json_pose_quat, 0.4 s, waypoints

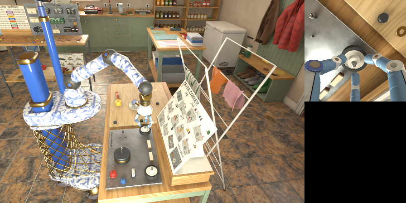R 508 -329 85, -1 1 -100, 99 15 -1, 41, tips 0 -28 147, 25 14 147, -24 14 147. Base. Camera 378 -1195 837, 16 81 -56, 98 -17 4
{"arm": {"position": [0.508, -0.329, 0.085], "rotation": [0.007, -0.653, -0.757, -0.002], "gripper": 0.041, "thumb": [0.000, -0.028, 0.147], "index": [0.025, 0.014, 0.147], "middle": [-0.024, 0.014, 0.147]}, "base": [0.000, 0.000, 0.000]}

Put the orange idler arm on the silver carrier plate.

{"arm": {"position": [0.460, -0.175, 0.096], "rotation": [0.007, -0.657, -0.754, -0.002], "gripper": 0.056, "thumb": [0.000, -0.036, 0.147], "index": [0.031, 0.018, 0.147], "middle": [-0.031, 0.018, 0.147]}}
